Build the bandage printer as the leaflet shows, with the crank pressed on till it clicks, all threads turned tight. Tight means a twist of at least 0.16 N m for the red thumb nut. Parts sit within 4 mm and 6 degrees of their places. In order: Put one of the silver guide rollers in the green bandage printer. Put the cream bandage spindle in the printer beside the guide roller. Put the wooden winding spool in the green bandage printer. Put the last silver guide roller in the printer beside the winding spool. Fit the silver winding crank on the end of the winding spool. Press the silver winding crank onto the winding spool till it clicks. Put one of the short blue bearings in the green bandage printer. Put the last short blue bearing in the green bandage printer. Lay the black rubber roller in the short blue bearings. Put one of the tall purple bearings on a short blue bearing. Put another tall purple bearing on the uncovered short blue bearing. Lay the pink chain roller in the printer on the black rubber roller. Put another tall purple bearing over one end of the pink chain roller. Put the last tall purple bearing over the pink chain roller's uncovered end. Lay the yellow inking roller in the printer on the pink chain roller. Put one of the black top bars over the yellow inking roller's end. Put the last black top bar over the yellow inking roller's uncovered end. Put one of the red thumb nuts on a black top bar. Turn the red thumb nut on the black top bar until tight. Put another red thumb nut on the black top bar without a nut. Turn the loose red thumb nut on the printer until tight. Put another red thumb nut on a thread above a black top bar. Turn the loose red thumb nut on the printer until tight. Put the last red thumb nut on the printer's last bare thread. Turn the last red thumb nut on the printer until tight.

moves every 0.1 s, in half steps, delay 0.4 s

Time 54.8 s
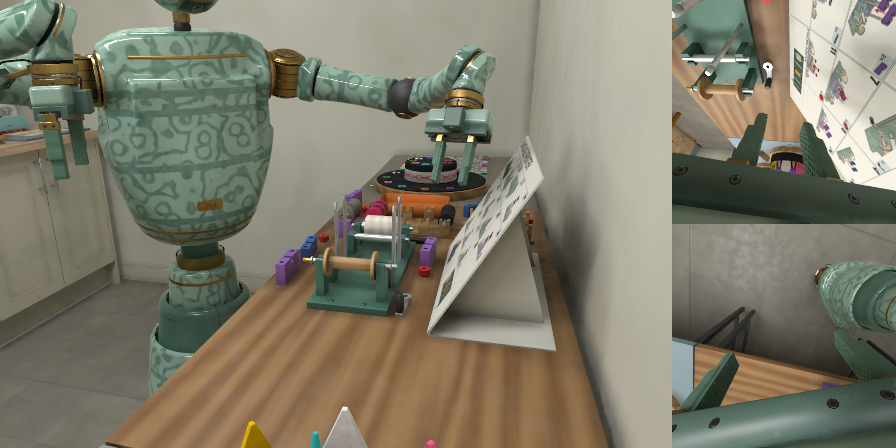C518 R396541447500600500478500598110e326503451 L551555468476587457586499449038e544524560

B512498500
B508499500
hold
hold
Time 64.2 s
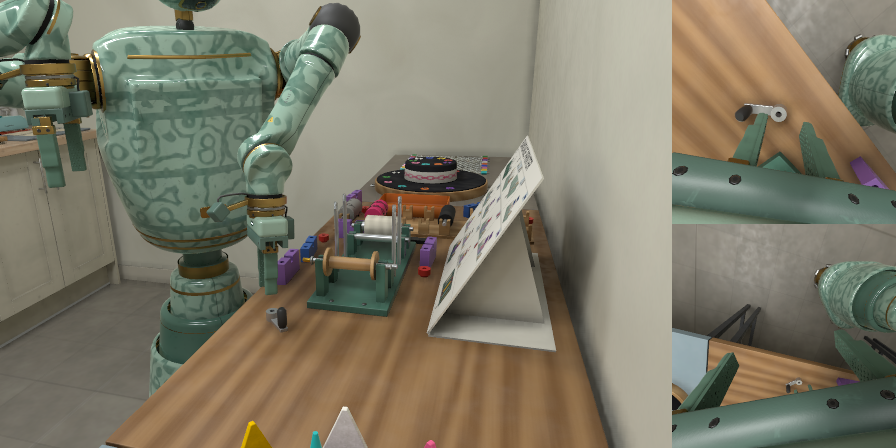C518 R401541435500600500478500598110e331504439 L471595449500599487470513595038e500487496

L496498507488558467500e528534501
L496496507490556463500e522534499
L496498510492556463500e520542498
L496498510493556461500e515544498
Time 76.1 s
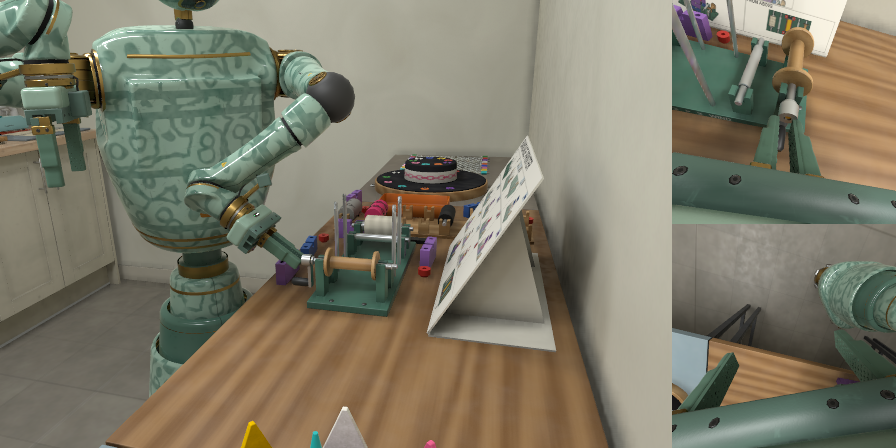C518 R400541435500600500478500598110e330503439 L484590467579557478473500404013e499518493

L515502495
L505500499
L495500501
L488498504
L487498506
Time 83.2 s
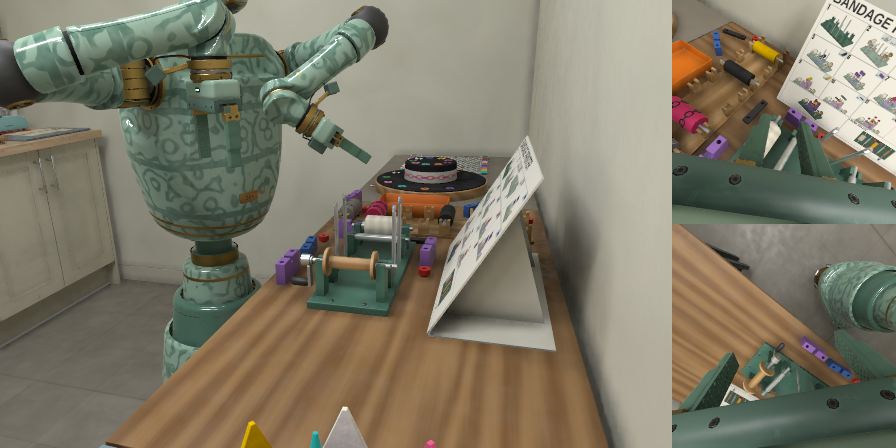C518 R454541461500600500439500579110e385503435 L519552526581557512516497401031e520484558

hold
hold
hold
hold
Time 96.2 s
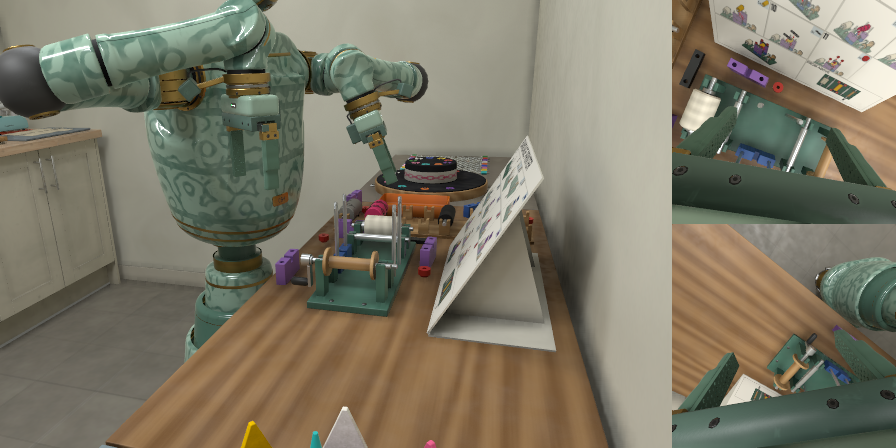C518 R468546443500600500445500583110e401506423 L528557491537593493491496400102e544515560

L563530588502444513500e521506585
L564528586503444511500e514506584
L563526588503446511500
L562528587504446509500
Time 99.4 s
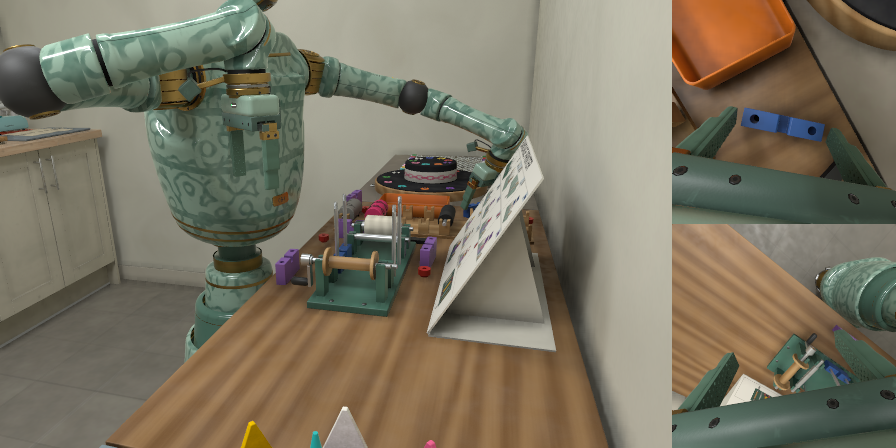C518 R468546443500600500445500583110e401506423 L598601597478591535585499553102e554527616

hold
hold
hold
L500496500
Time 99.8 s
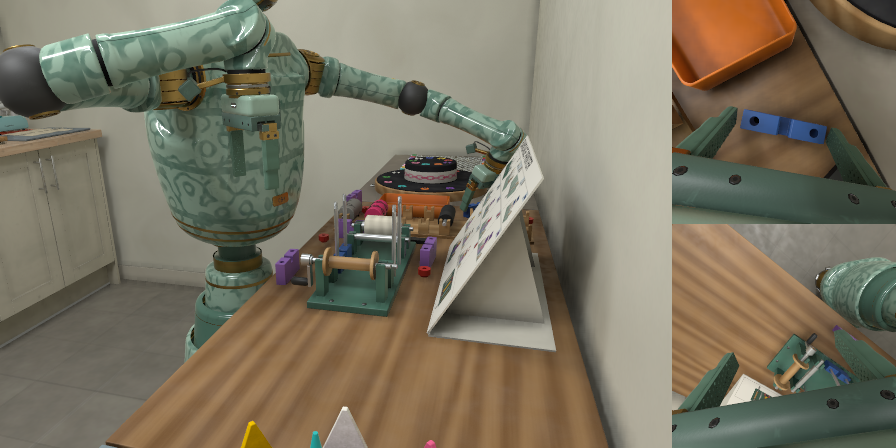C518 R468546443500600500445500583110e401506423 L598602597478591535585499553102e554528616

L498476499500500500492
L496450495
L483430478500496500500
L471422456500490500500
L456432433500486500500
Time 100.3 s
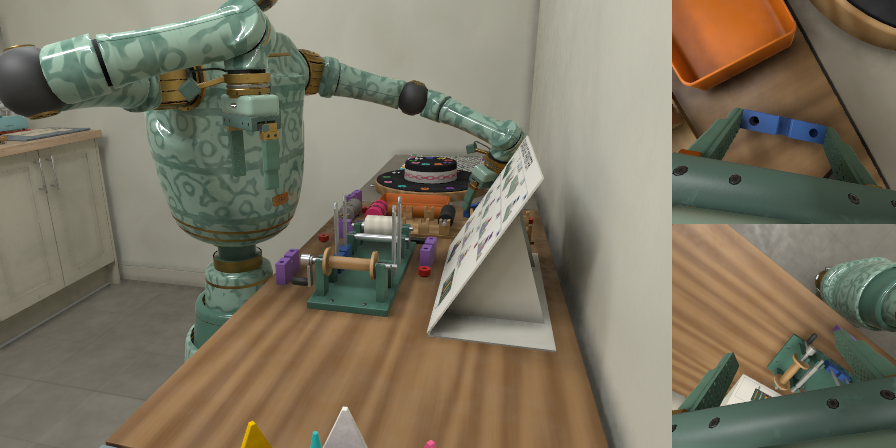C518 R468546443500600500445500583110e401506423 L598602597478591535585500553089e554528616

L445448417500484500500
L439460409500482500500
L437462408497480501500
L436464405497480501500
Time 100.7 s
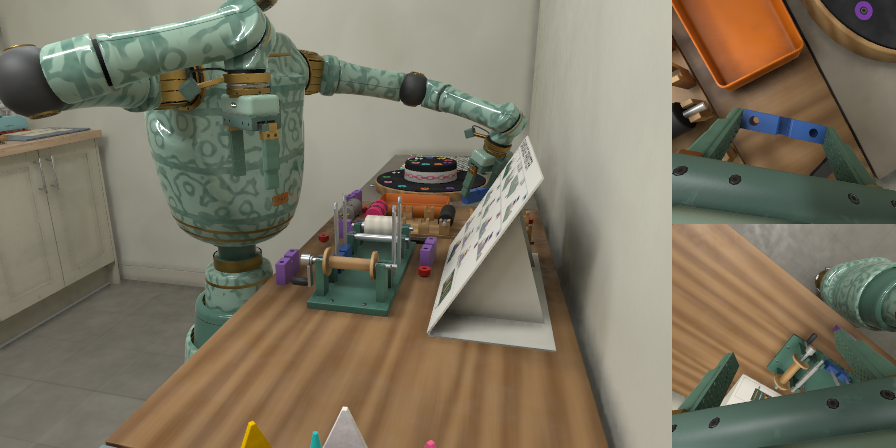C518 R468546443500600500445500583110e401506423 L595589592478591534583499556089e555521620

L436464405499482502500
L438464406499482502500
L438464406500480500500
L438464406500480500500
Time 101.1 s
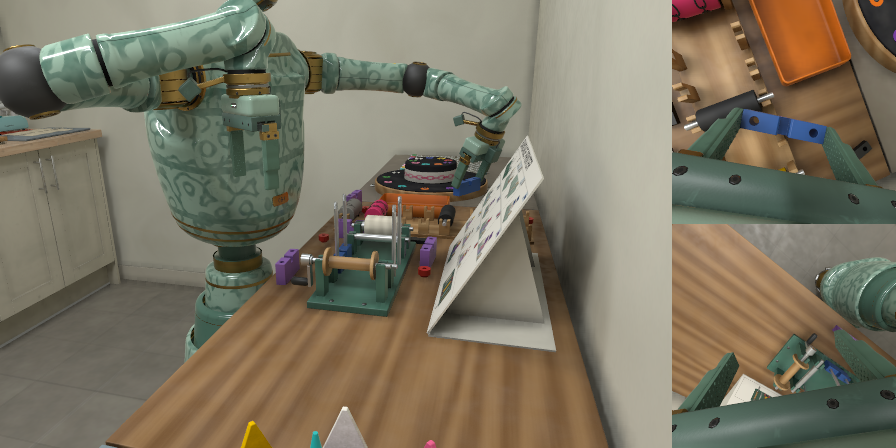C518 R468546443500600500445500583110e401506423 L583579573475592531575498566089e556514615

L438464406499482502500
L439464409499482502500
L440464407499482502500
L440464407499482502500
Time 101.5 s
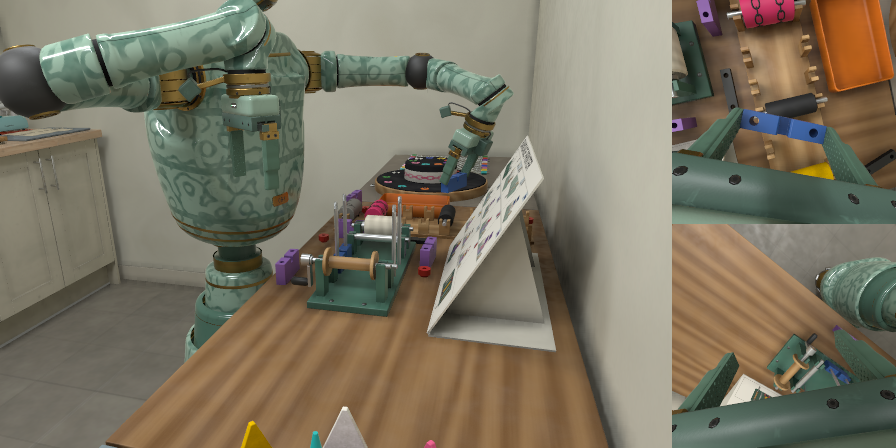C518 R468546443500600500445500583110e401506423 L570572553471592527565498576089e558509604

L437464408499480502500
L439464409500480500500
L440464410500482500500
L440464407501482503500e466488425
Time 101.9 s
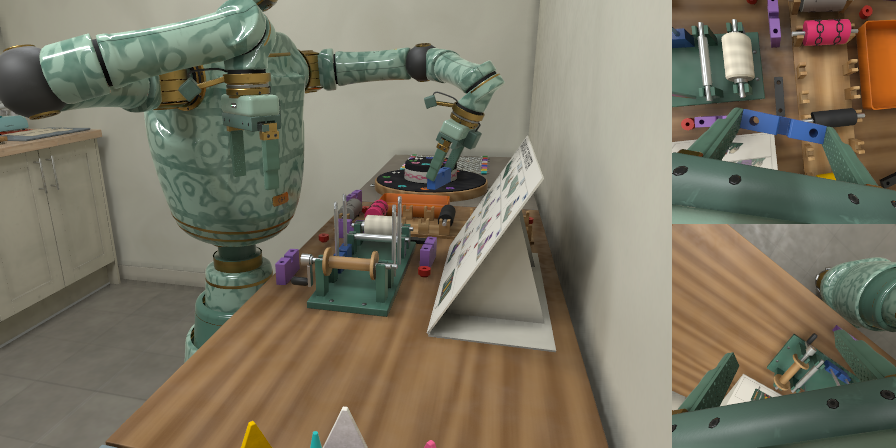C518 R468546443500600500445500583110e401506423 L557564533467592522554499584089e556503590

L440466407501482503500e463508426
L443482413499482502500e466530430
L450502425499484502500e467542440
L466524449499490502500e474542458
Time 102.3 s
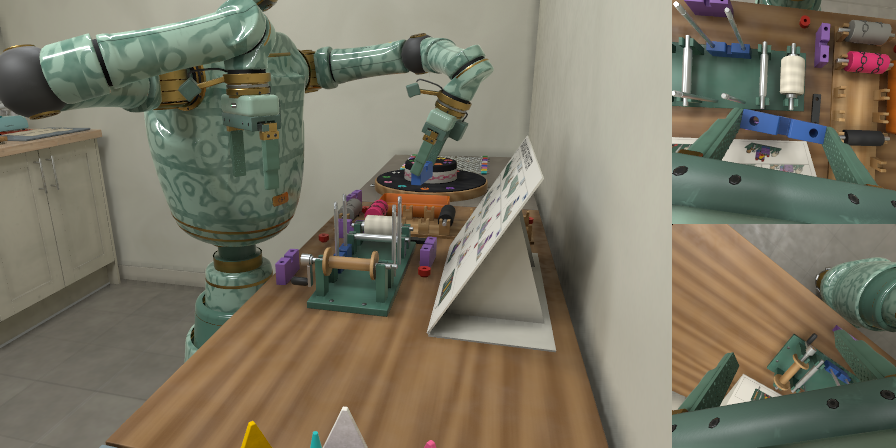C518 R468546443500600500445500583110e401506423 L544557513464592518542499591089e551498574

L483538473500494500500
L495528492
hold
hold
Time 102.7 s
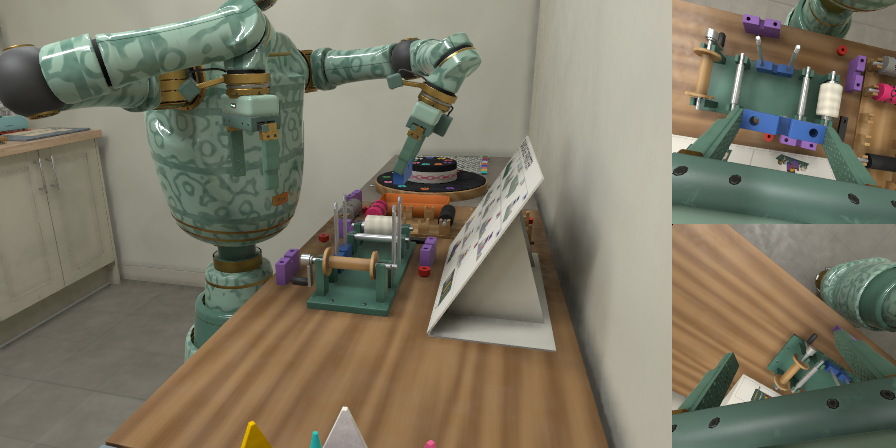C518 R468546443500600500445500583110e401506423 L532553494461591514530499595089e543503558

hold
hold
hold
L501500503
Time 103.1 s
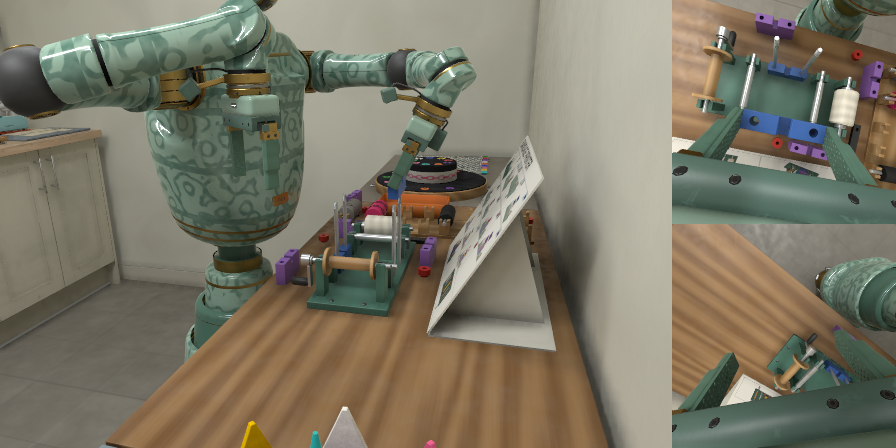C518 R468546443500600500445500583110e401506423 L530558491460591513527499596089e541507555

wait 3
L499508502498500499500
L498516503498500496500
L496518502
L499518502
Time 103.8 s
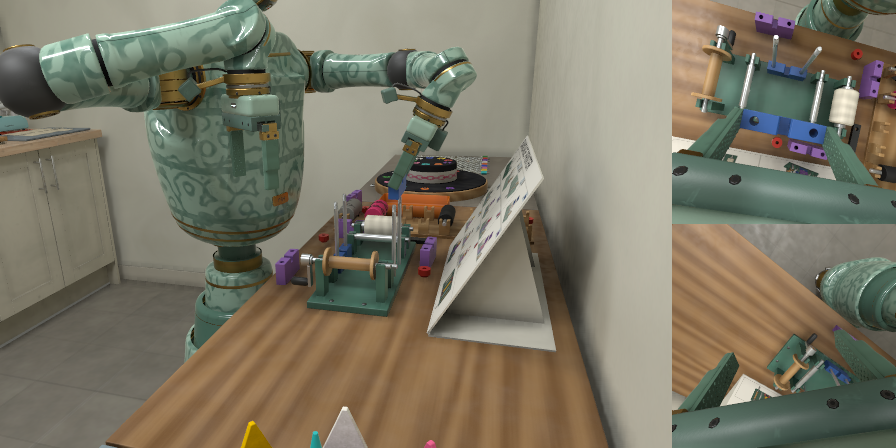C518 R468546443500600500445500583110e400506423 L530558491460591513527499596089e542507556

L498530499
L500546500
L499560502
L500564500498500499500
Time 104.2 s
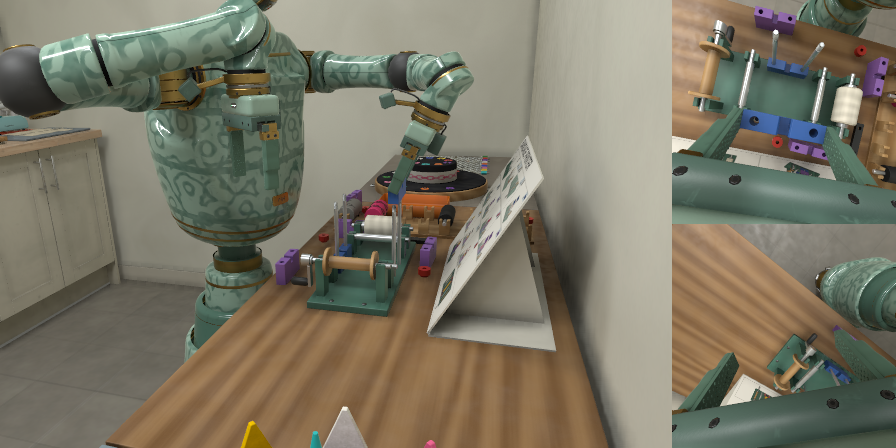C518 R468546443500600500445500583110e401506423 L530561491462592512527499596089e542509557

L500566500
L499568502
L499568502
L500566500
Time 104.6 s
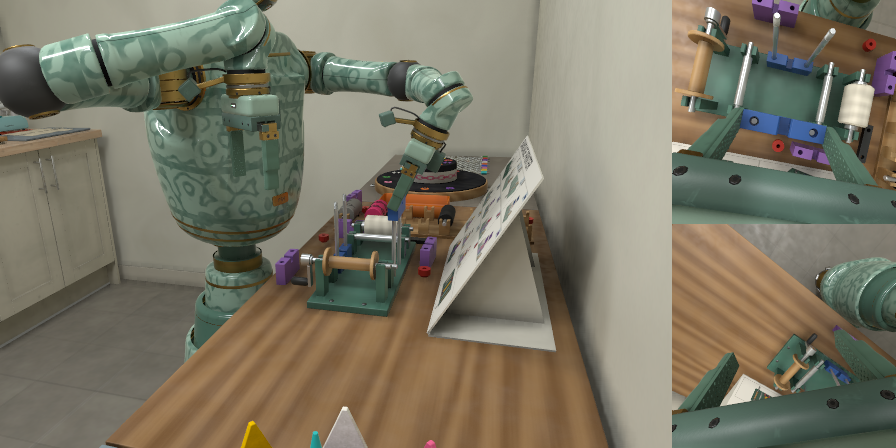C518 R468546443500600500445500583110e401506423 L530571491462592512527499596089e542515556

L500560500
L500554500
L500540500
L499524502
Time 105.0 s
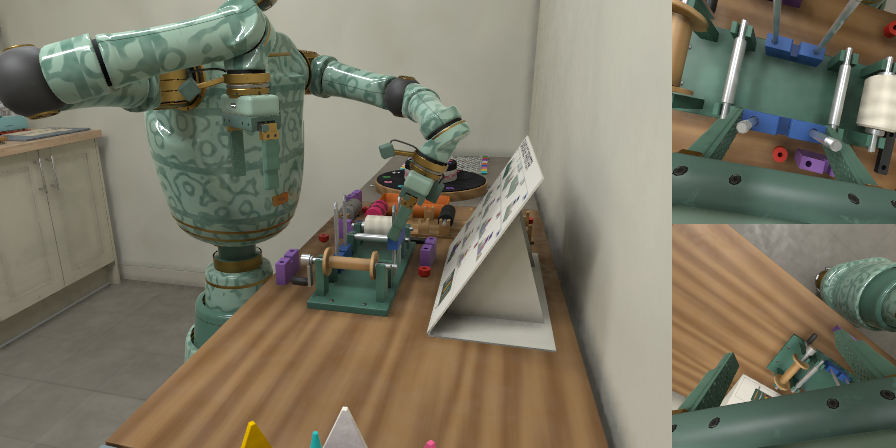C518 R468546443500600500445500583110e401506423 L530585491462592512527499596089e540524555

L499510502
hold
hold
L500502500500500500510
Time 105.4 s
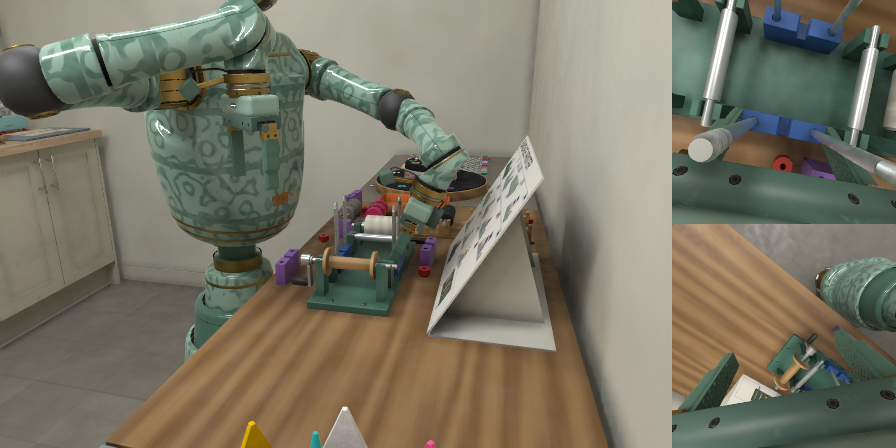C518 R468546443500600500445500583110e401506423 L530597491462592512528499596089e536530553

L500502500500500500508
L500500500
hold
L499486502
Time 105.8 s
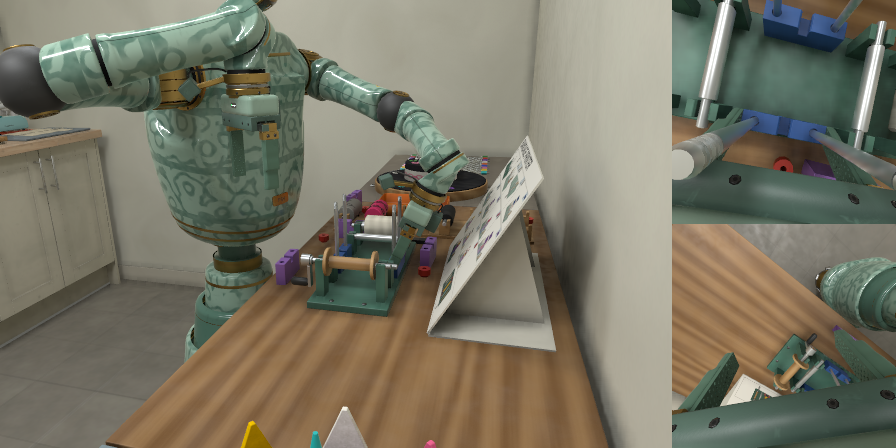C518 R468546443500600500445500583110e401506423 L530598491462592512528499596089e535531553

L499466502
L502446501
L500436500
L500430500
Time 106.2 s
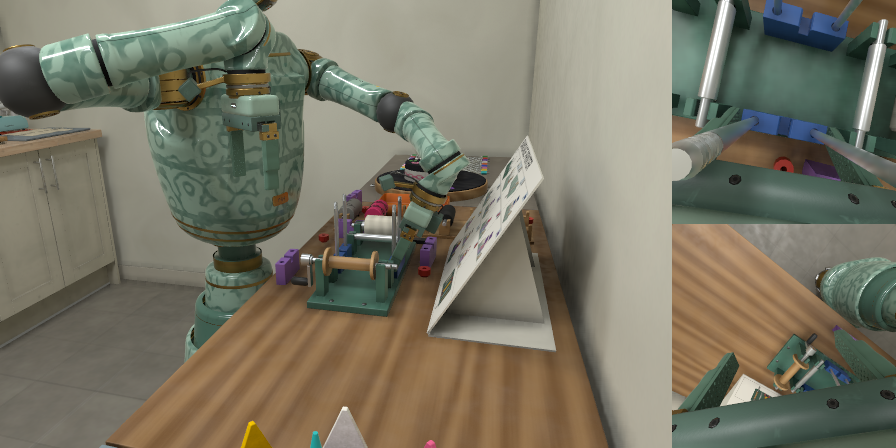C518 R468546443500600500445500583110e401506423 L530599491462592512528499596097e535531553

L499428502
L499424502
L501422505500502500500
L508422517496510500500
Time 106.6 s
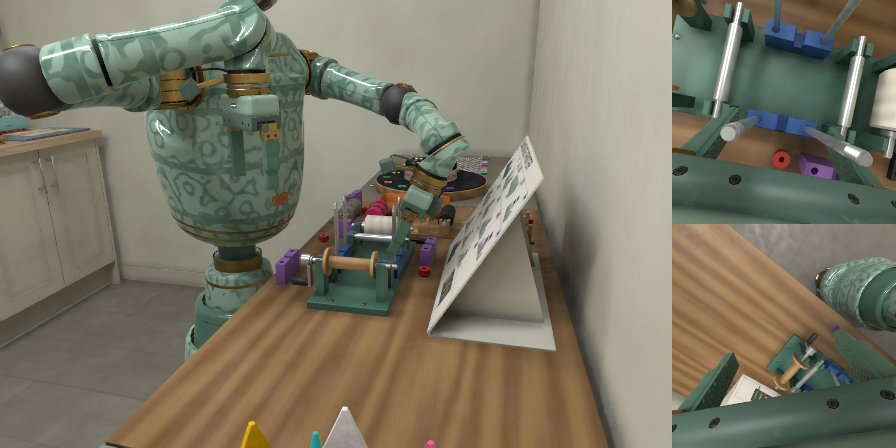C518 R468546443500600500445500583110e401506423 L530589491462592511528499596097e539526555

L519428535491520499500
L530450558486532496500
L543478580481544493500
L551500592479552492500
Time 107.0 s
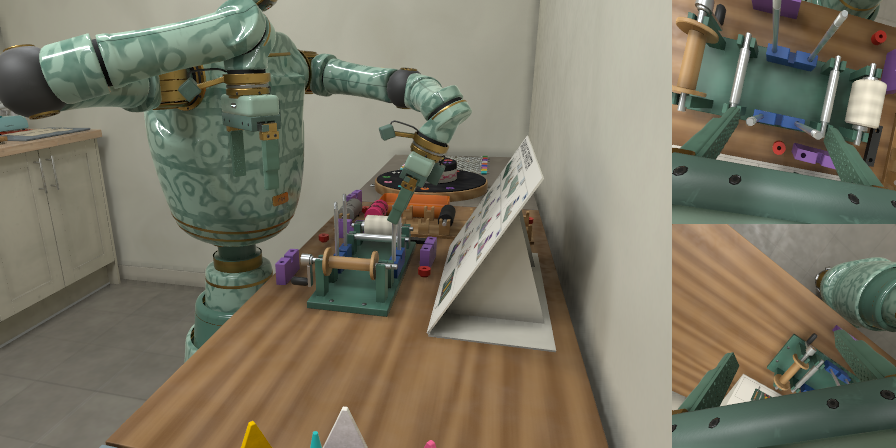C518 R468546443500600500445500583110e401506423 L530575491462592511527500596097e542517557

L552514595480554490500
L551522597481556489500
L551524597483556490500
L554526596486556489500
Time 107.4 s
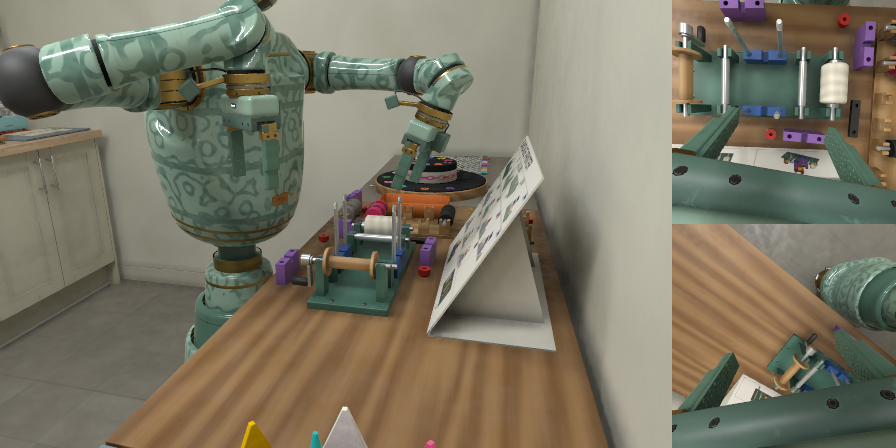C518 R468546443500600500445500583110e400506423 L537562503468594509549508587097e550512570

L554526596486558489500
L552524595488558488500
L551524597489556487500e487536595
L552524595491556488500e479536595
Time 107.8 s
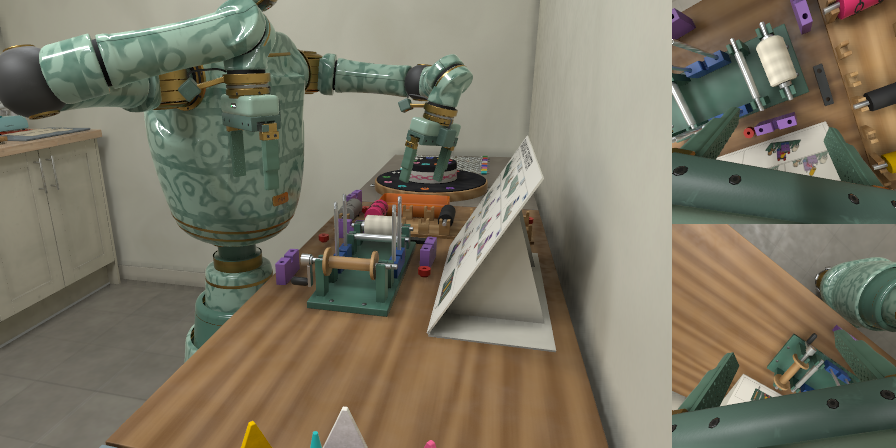C518 R468546443500600500445500583110e400506423 L546565520477597507576514563097e556517592

L552524595494556487500e474532589
L547530588494552487500
L540544576496546488500
L529552555499534490500
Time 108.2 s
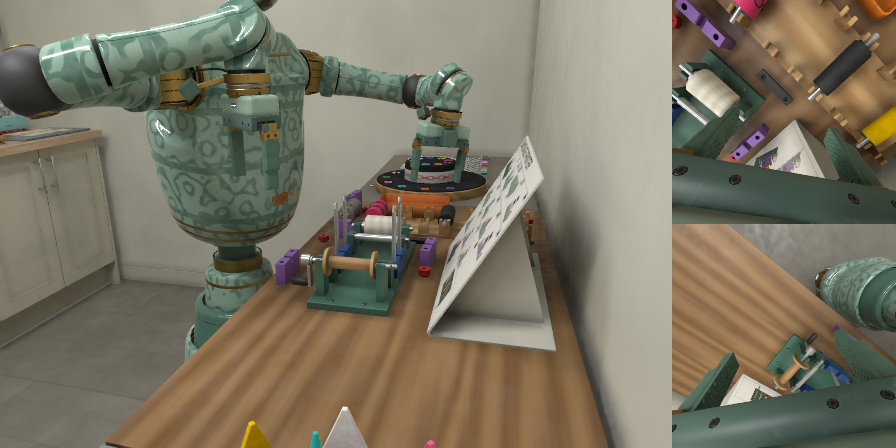C518 R468546443500600500445500583110e400506423 L559571543489599503598510519097e555524613

L517554529499518495500
L507542511499508497500
hold
hold
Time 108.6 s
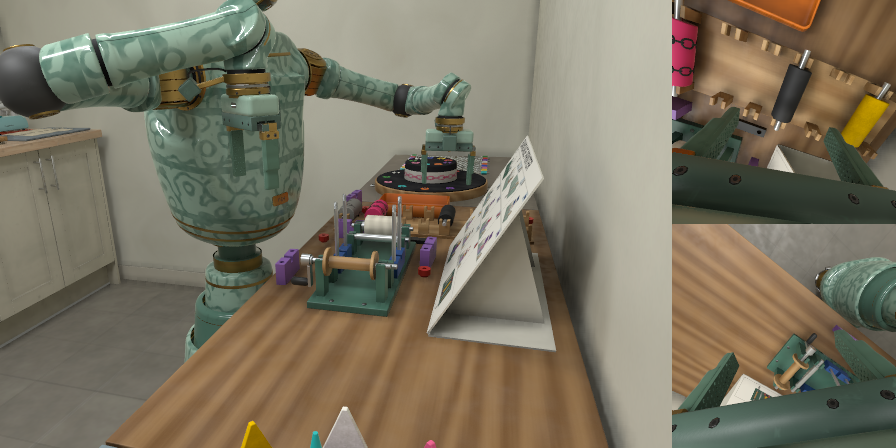C518 R468546443500600500445500583110e400506423 L569578562499600501598501481097e549531631

hold
L498500499
hold
L497500498
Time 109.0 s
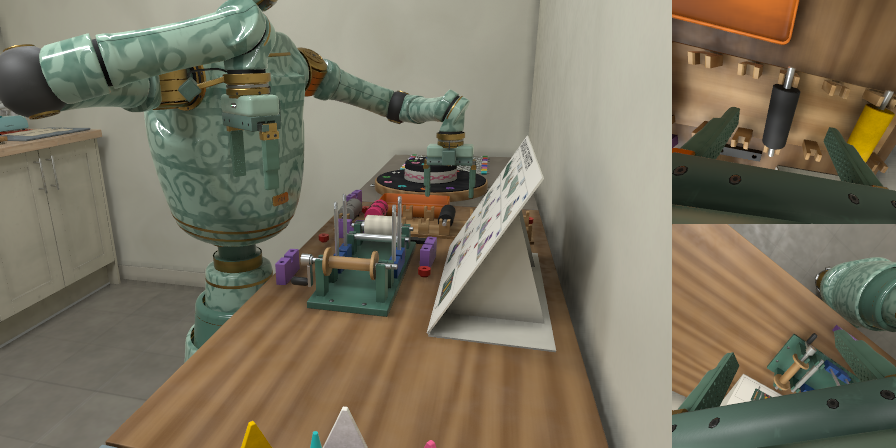C518 R468546443500600500445500583110e400506423 L571587566501600500596499472097e546535634

hold
L498500499
hold
hold
L500520500502498501460
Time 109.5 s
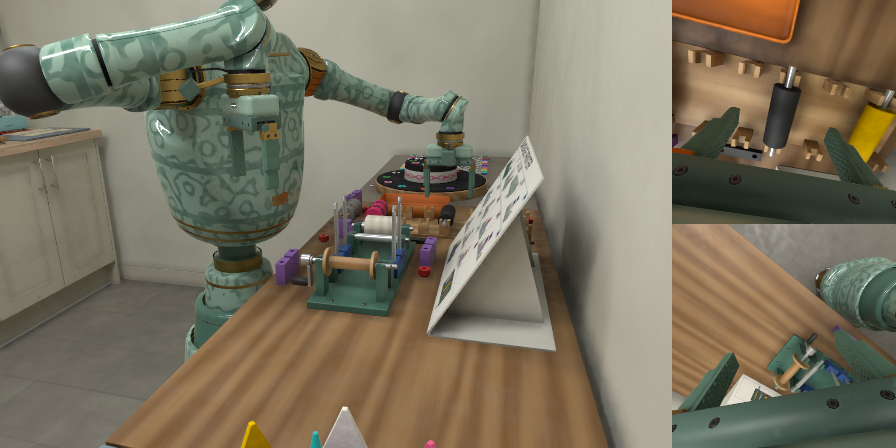C518 R468546443500600500445500583110e401506423 L571587566501600500596499472097e546535634

L497540501501498503460
L497552501501500503467
L500554500
L500548500
L499538502
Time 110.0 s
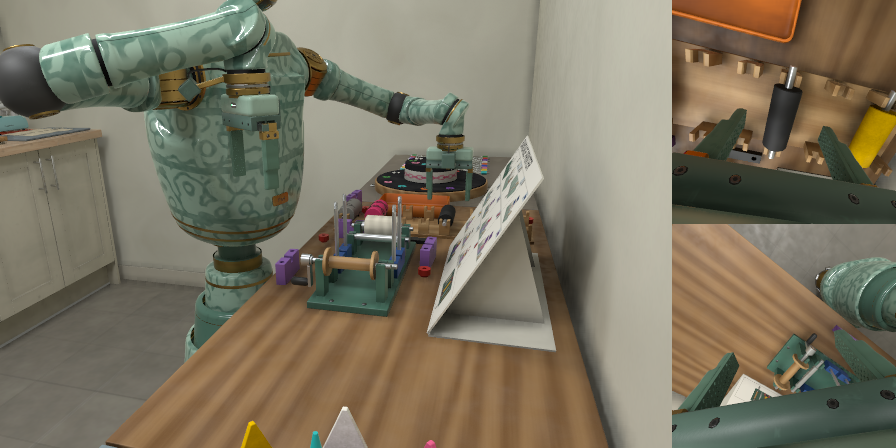C518 R468546443500600500445500583110e401506423 L571590566501600501596500472068e546536633

L497520501
hold
hold
hold
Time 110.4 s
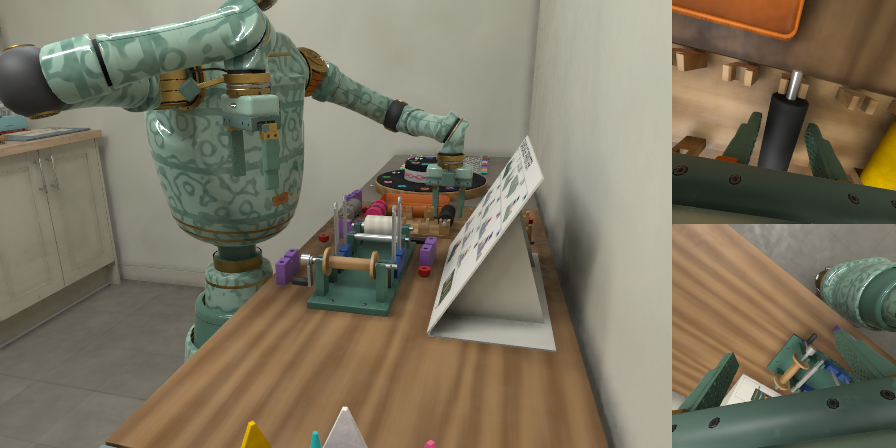C518 R468546443500600500445500583110e401506423 L571601566500600501596501472050e544541632

hold
hold
L501498503
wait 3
L500500500500500500480
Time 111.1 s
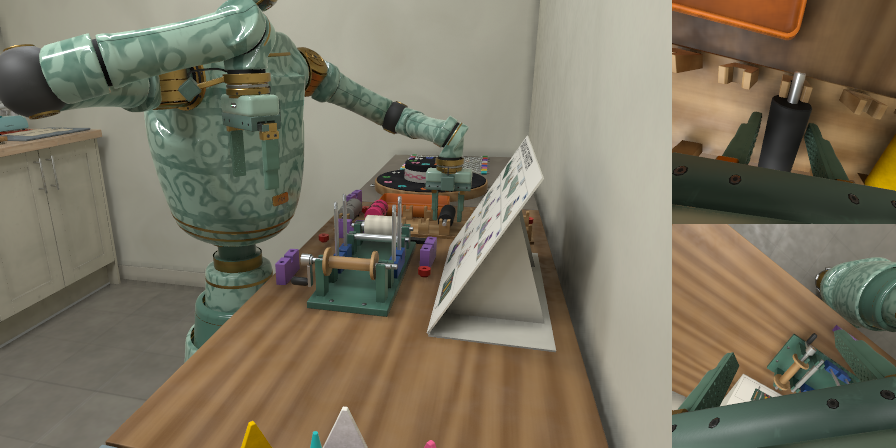C518 R468546443500600500445500583110e401506423 L571602566500600501596500472050e543543632

hold
hold
hold
L500486500500500500492
L500466500
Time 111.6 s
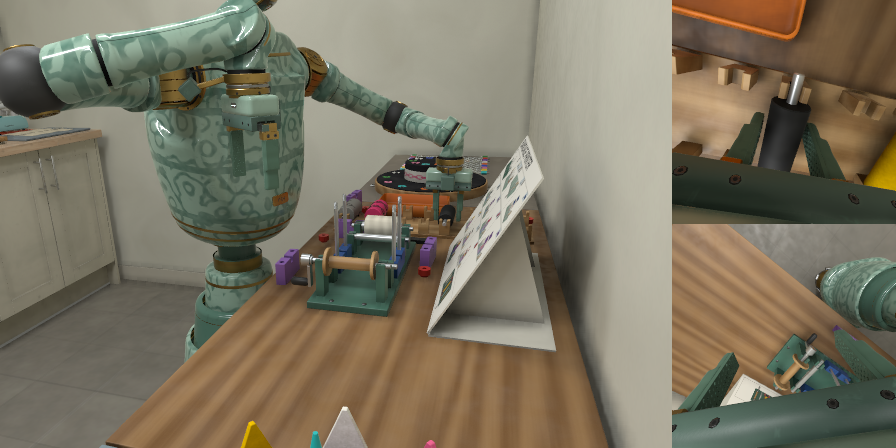C518 R468546443500600500445500583110e401506423 L571602566500600501596501472037e543542632

L498442499
L497424498500502500500
L488420485500510500500
L474424463500524500500
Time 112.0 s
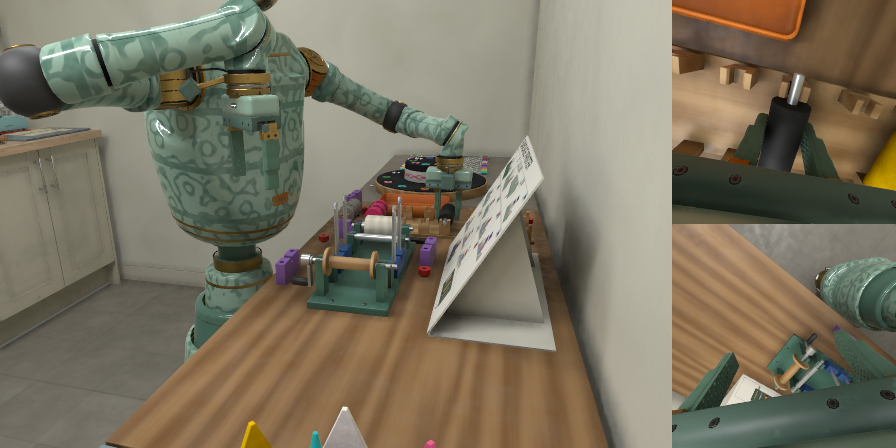C518 R468546443500600500445500583110e401506423 L571601566500600501596501472037e543542632

L457436441500538500500
L442450422499548502500
L437462415499552502500
L435468411500554500500e518504413
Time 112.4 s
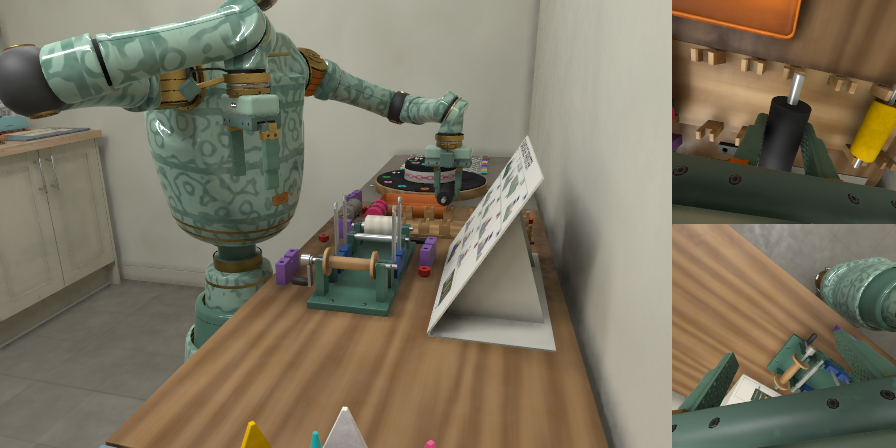C518 R468546443500600500445500583110e401506423 L569585564500600501594500467037e546536633

L435468411498556499500
L435468411498556499500
L437466412499556502500
L434468413499556502500
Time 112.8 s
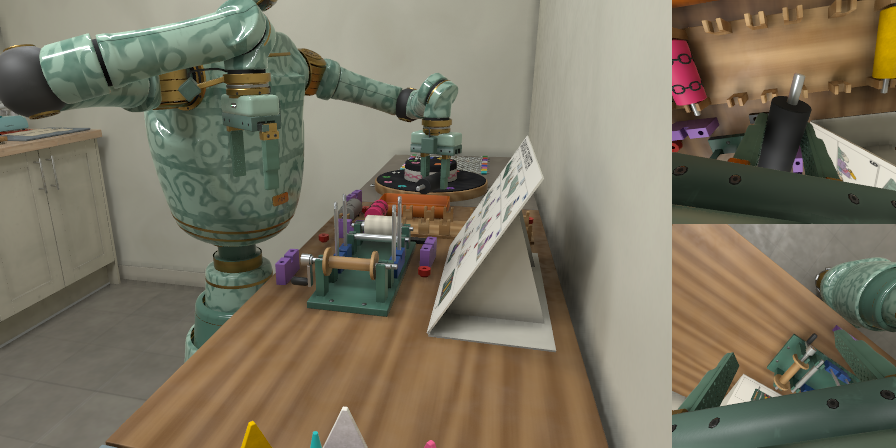C518 R468546443500600500445500583110e401506423 L557575547500600501577501436037e552533620

L434468413497554501500e489494399
L436468414498554499500e481494397
L437466412498554499500e474490397
L437466412498556499500e469478401
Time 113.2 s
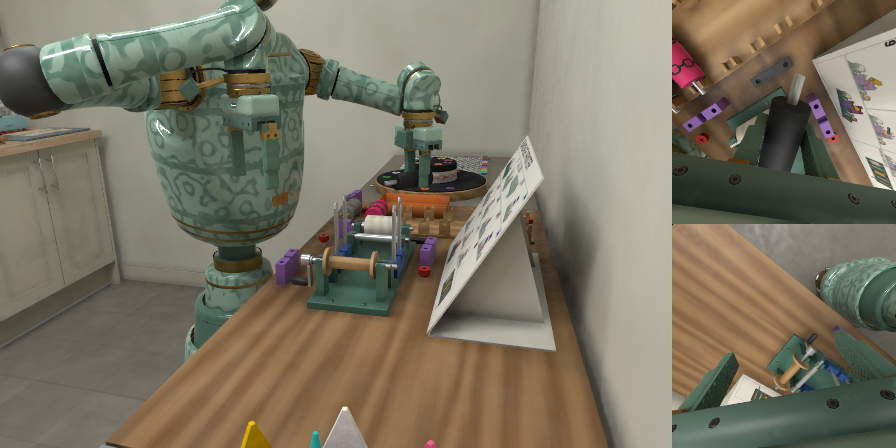C518 R468546443500600500445500583110e401506423 L544569528500600501544501410037e554531599

L438478418499552502500e465480411
L446496427499546502500
L460518447498534499500
L478536470498518499500
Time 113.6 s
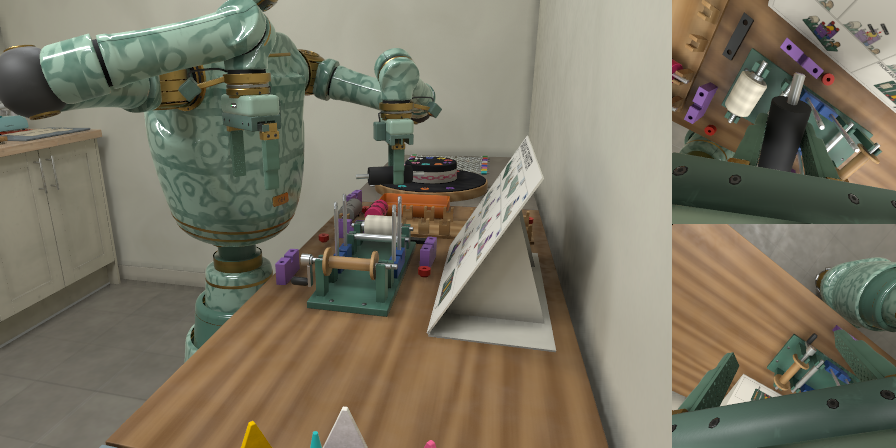C518 R468546443500600500445500583110e401506423 L530562509501600501505501400037e550529577

L490536489497508501500
L498520499
hold
hold
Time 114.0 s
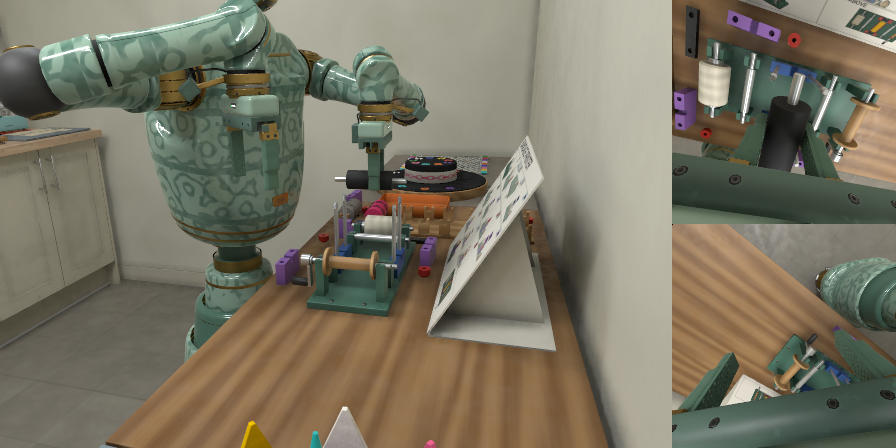C518 R468546443500600500445500583110e401506423 L520563495501600501474501403037e542528561

hold
L500508500502498501500
L500522500
L500538500
L499550502
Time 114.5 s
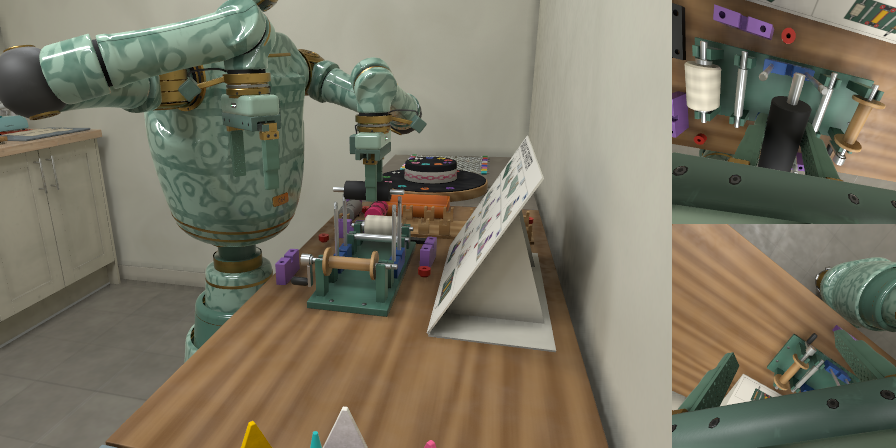C518 R468546443500600500445500583110e401506423 L519567494501600500472500404037e540533560

L499558502e476554509
L500560500e471556508
L500562500
L499560502500498500500
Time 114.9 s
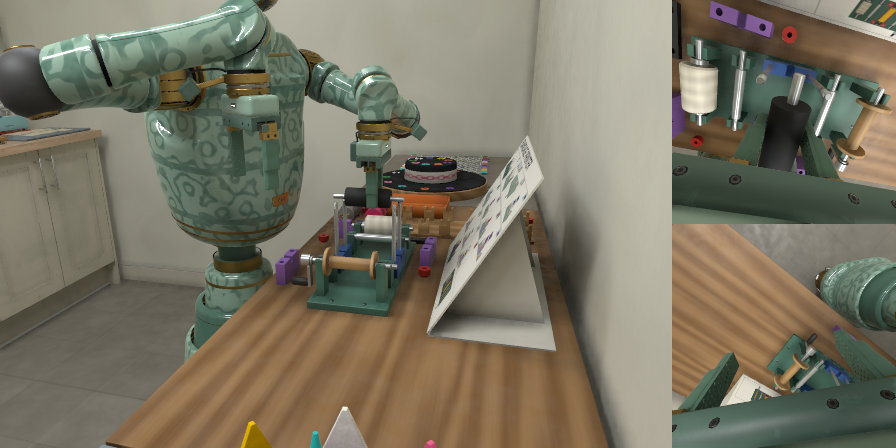C518 R468546443500600500445500583110e401506423 L519572494500600501473501404037e538537560

L499560502
L499558502
L499548502
L499534502
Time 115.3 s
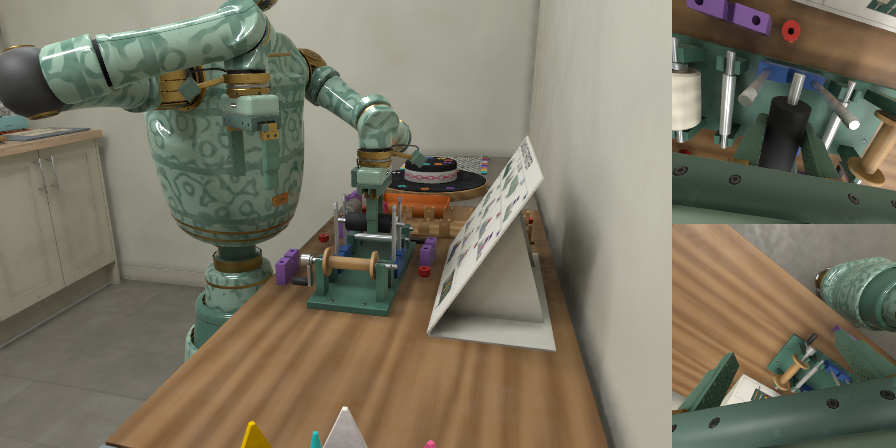C518 R468546443500600500445500583110e401506423 L519584494500600501473501404037e533548562

L500524500
L500518500
hold
L499502502
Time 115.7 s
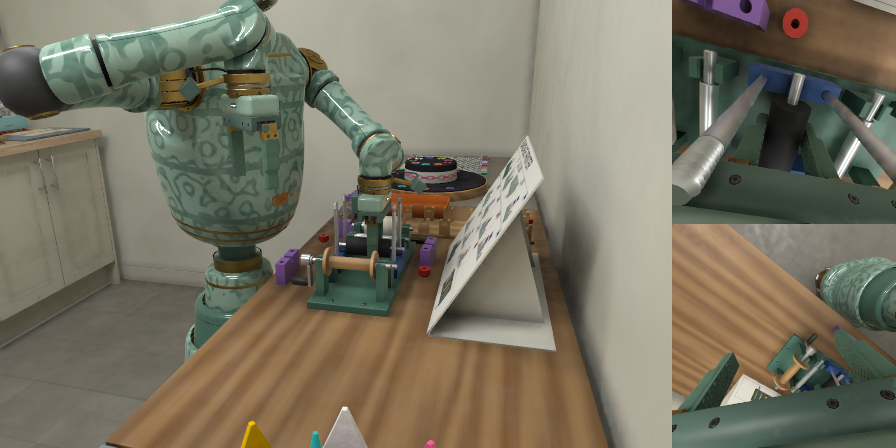C518 R468546443500600500445500583110e401506423 L519598494500600501474501404037e528556564

hold
hold
L499504502500500500510
hold
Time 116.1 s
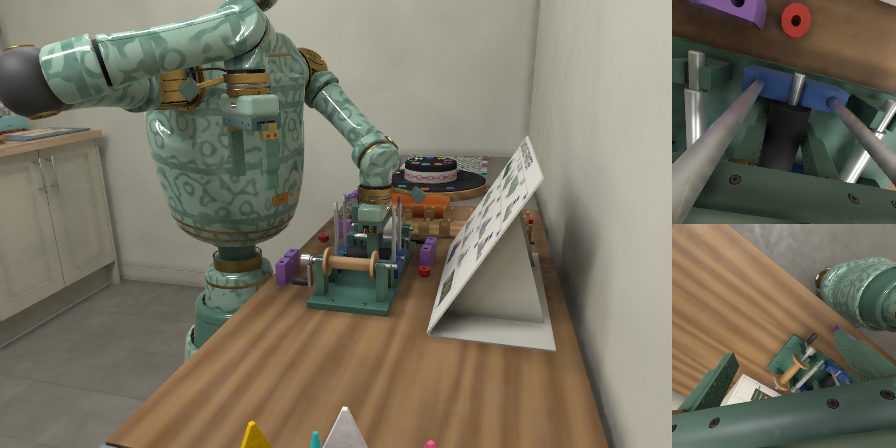C518 R468546443500600500445500583110e401506423 L520602494500600501474501404037e527557565

hold
hold
L499486502e499498497
L499464502e506488494
L498440499
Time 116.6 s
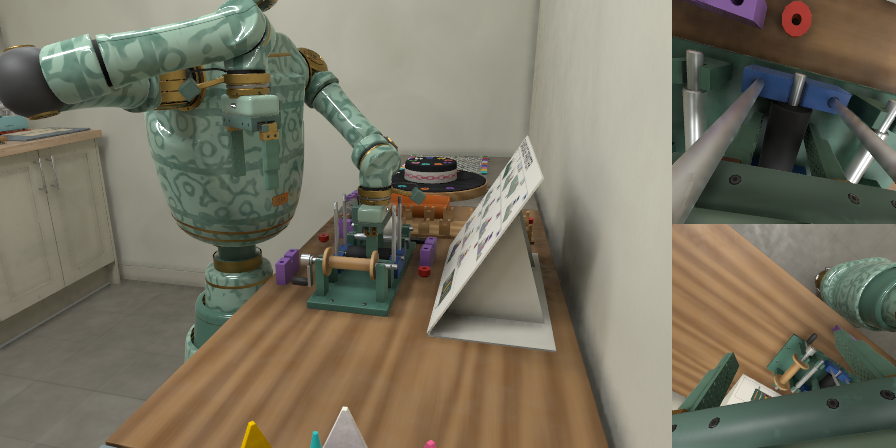C518 R468546443500600500445500583110e401506423 L519603494500600501473501404047e526558565

L498422499
L496406500
L492394502
L477390503501500498500
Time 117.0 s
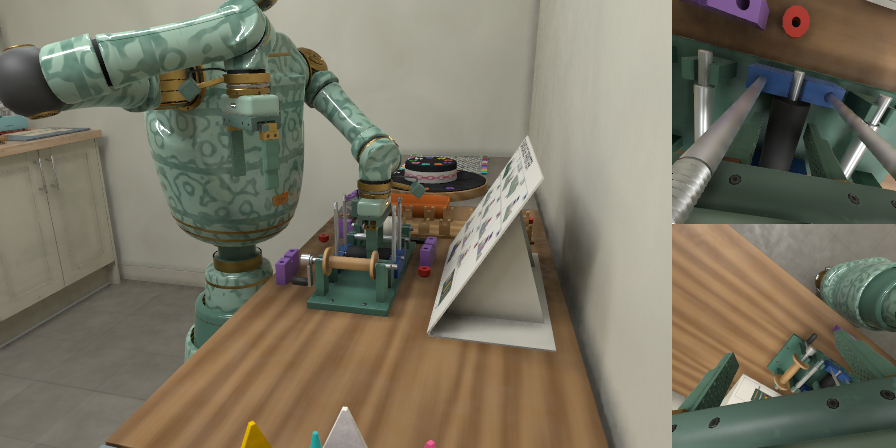C518 R468546443500600500445500583110e401506423 L519598494500600501473501404047e527557565

L461392502500500496500
L438416502499500495500e511420467
L414450503498500492500e491446462
L401488505497500489500e473472456
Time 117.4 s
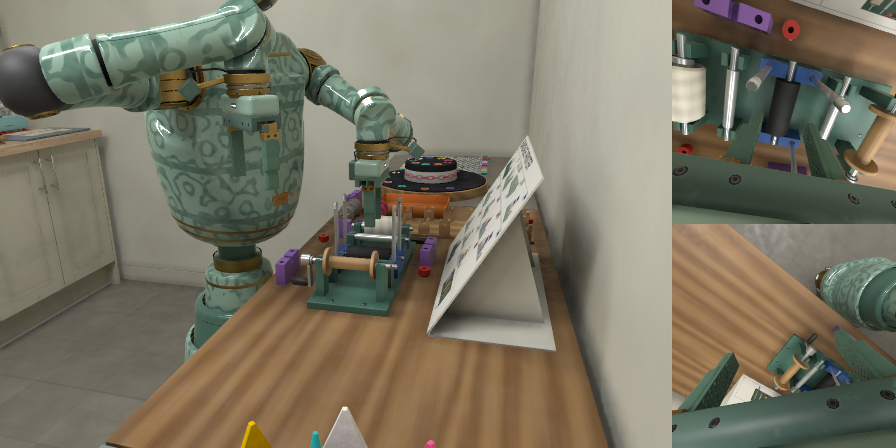C518 R468546443500600500445500583110e401506423 L518577494501600500474500404047e535544561

L397522503498498487500e460494454
L397544503497498489500e450512455
L400552502497500489500e444522457
L407560502496500491500
